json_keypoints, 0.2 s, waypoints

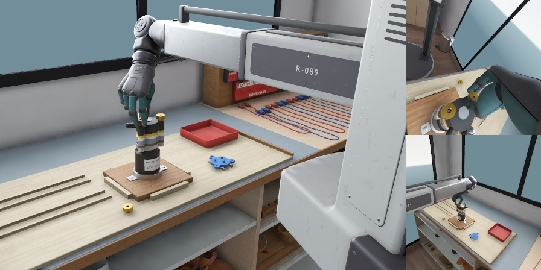R 594 342 200, 0 -1 -100, -84 54 -1, 14, tips 15 34 121, 24 60 122, 7 66 123, -8 29 64, -17 31 56. Base. Camera -400 533 572, 87 -31 -38, -32 -95 3
{"arm": {"points": [593.4, 343.1, 319.6, 608.0, 332.8, 199.7, 579.4, 351.4, 199.4], "thumb": [14.8, 33.9, 120.7], "index": [23.8, 59.6, 122.3], "middle": [6.6, 66.4, 122.6], "ring": [-7.7, 29.0, 64.3], "little": [-16.9, 31.0, 56.4]}, "base": [0.0, 0.0, 0.000]}

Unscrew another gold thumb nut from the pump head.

{"arm": {"points": [594.8, 344.5, 319.7, 603.3, 337.7, 199.8, 586.6, 348.9, 199.6], "thumb": [10.4, 42.7, 117.3], "index": [22.9, 56.8, 121.5], "middle": [6.0, 61.1, 120.5], "ring": [-8.0, 29.1, 63.4], "little": [-16.5, 31.0, 57.4]}, "base": [-0.1, -0.1, 0.000]}
